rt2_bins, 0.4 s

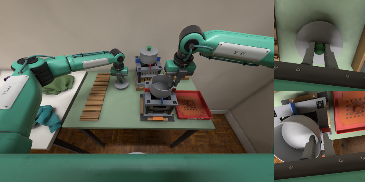R 473 -177 217, 0 0 -100, -1 -100 0, 19. L 671 118 38, 0 0 -100, -2 -100 0, 22. Base. Head 0 50. Camera 133 0 571, 64 0 -77, 0 -100 0

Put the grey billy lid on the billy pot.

0 128 128 142 128 128 128 185 122 124 193 128 128 128 255 128 128 128 128 128
